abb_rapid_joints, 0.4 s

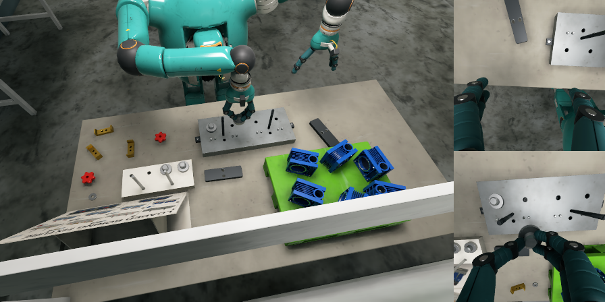R joints 104 24 -70 81 93 -94 -11, 448 66 178, 0 0 -100, 0 100 0, 11, tips 0 -14 144, 12 15 147, -12 12 146. L joints 88 113 -68 130 -70 86 -52, 305 380 221, 0 0 -100, 0 -100 0, 126, tips 0 75 145, 12 -74 147, -12 -74 147. Torso joints 471. Base. Camera 949 -52 822, -50 7 -87, 17 99 -1
T_ROB_R: MoveAbsJ [103.9,23.8,-70.4,81.0,93.4,-93.8,-11.0], vmax, fine, tool0;
T_ROB_R: g_MoveTo 10.9;
T_ROB_R: Set_thumb [0.0,-14.4,144.4];
T_ROB_R: Set_index [11.5,15.5,146.6];
T_ROB_R: Set_middle [-11.5,11.9,145.6];
T_ROB_L: MoveAbsJ [87.8,113.0,-67.9,130.0,-69.7,85.7,-51.7], vmax, fine, tool0;
T_ROB_L: g_MoveTo 126.1;
T_ROB_L: Set_thumb [0.0,75.1,145.4];
T_ROB_L: Set_index [11.5,-74.1,146.5];
T_ROB_L: Set_middle [-11.5,-74.1,146.5];
Set_torso [471.5];
Set_base [0.0,0.0,0.0];

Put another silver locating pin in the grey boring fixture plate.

T_ROB_R: MoveAbsJ [104.3,12.3,-73.6,78.9,91.1,-89.7,-2.6], vmax, fine, tool0;
T_ROB_R: g_MoveTo 0.0;
T_ROB_R: Set_thumb [0.0,16.0,125.8];
T_ROB_R: Set_index [11.5,-12.7,132.6];
T_ROB_R: Set_middle [-11.5,-11.0,133.8];
T_ROB_L: MoveAbsJ [87.8,112.9,-68.0,130.0,-69.7,85.7,-51.6], vmax, fine, tool0;
